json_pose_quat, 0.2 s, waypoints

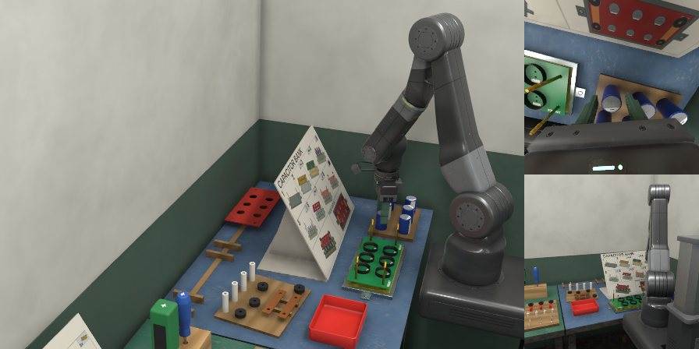R 323 -191 835, 0 1 -100, 34 -94 0, 50. Base. Camera 108 1512 1766, 29 -85 -43, -94 -33 2
{"arm": {"position": [0.323, -0.191, 0.835], "rotation": [0.002, -0.985, -0.174, -0.001], "gripper": 0.050}, "base": [0.000, 0.000, 0.000]}

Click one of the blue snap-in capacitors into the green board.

{"arm": {"position": [0.323, -0.191, 0.834]}}
